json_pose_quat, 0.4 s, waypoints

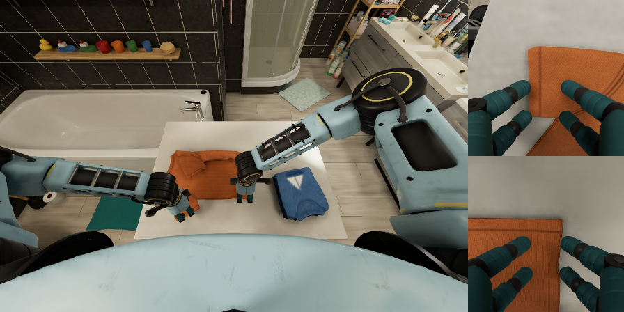R 308 -39 48, 0 0 -100, -100 0 0, 29, tips 19 -23 131, 19 22 131, -19 22 131, -19 -23 131. L 247 189 46, -1 0 -100, 85 52 -1, 29, tips 19 23 131, 19 -23 131, -19 -23 131, -19 23 131. Base. Head 0 60. Camera 120 1 657, 50 0 -87, 0 -100 0
{"right": {"position": [0.308, -0.039, 0.048], "rotation": [0.000, 0.706, -0.708, -0.003], "gripper": 0.029, "thumb": [0.019, -0.023, 0.131], "index": [0.019, 0.022, 0.131], "middle": [-0.019, 0.022, 0.131], "ring": [-0.019, -0.023, 0.131]}, "left": {"position": [0.247, 0.189, 0.046], "rotation": [0.002, -0.489, -0.872, 0.002], "gripper": 0.029, "thumb": [0.019, 0.023, 0.131], "index": [0.019, -0.023, 0.131], "middle": [-0.019, -0.023, 0.131], "ring": [-0.019, 0.023, 0.131]}, "base": [0.000, 0.000, 0.000], "head": [-0.001, 1.048]}

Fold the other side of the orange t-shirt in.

{"right": {"position": [0.304, -0.039, 0.016], "rotation": [0.000, 0.717, -0.697, 0.001], "index": [0.019, 0.023, 0.131], "middle": [-0.019, 0.023, 0.131]}, "left": {"position": [0.241, 0.189, 0.017], "rotation": [0.002, -0.491, -0.871, 0.003], "index": [0.019, -0.023, 0.132], "middle": [-0.019, -0.023, 0.132]}}
